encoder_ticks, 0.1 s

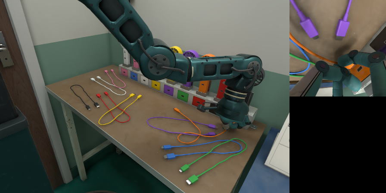R joints 39 32 59 -12 -104 -41, 471 -301 14, 39 -2 -92, 92 1 39, 15, tips 0 29 104, 8 5 133, -8 4 133. Torso joints 722. Base. Camera -111 -419 439, 64 58 -50, 68 -73 1
2491,2409,2724,1912,867,1586,15,0,29,104,8,5,133,-8,4,133,722,0,0,2048

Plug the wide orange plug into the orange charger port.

2490,2415,2725,1915,868,1587,0,0,29,104,-5,-2,121,5,-2,121,722,0,0,2048
